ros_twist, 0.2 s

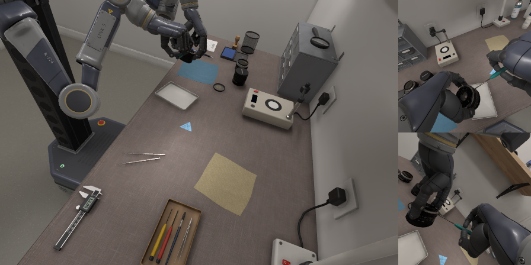R 495 8 221, 46 -3 -89, 85 30 43, 0, tips 17 36 107, 19 54 108, 7 46 63, -10 43 56, -22 42 51. L 476 108 187, -23 -35 -91, -97 1 24, 55, tips 16 -14 124, 24 -83 125, 6 -84 125, -10 -43 55, -22 -42 51. Camera 685 -605 596, -8 65 -75, 94 30 16

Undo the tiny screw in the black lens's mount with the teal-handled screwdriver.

right_twist: {linear: {x: 0.000, y: -0.008, z: 0.006}, angular: {x: 0.00, y: 0.00, z: 0.00}}
right_gripper: {position: 0.001}
right_thumb: {thumb_x: 0.000, thumb_y: 0.000, thumb_z: 0.000}
right_index: {index_x: 0.000, index_y: 0.000, index_z: 0.000}
right_middle: {middle_x: 0.000, middle_y: 0.000, middle_z: 0.000}
right_ring: {ring_x: 0.000, ring_y: 0.000, ring_z: 0.000}
right_little: {little_x: 0.000, little_y: 0.000, little_z: 0.000}
left_twist: {linear: {x: 0.000, y: 0.000, z: 0.000}, angular: {x: 0.00, y: 0.00, z: 0.00}}
left_gripper: {position: 0.040}
left_thumb: {thumb_x: 0.000, thumb_y: 0.000, thumb_z: 0.000}
left_index: {index_x: 0.000, index_y: 0.000, index_z: 0.000}
left_middle: {middle_x: 0.000, middle_y: 0.000, middle_z: 0.000}
left_ring: {ring_x: 0.000, ring_y: 0.000, ring_z: 0.000}
left_little: {little_x: 0.000, little_y: 0.000, little_z: 0.000}
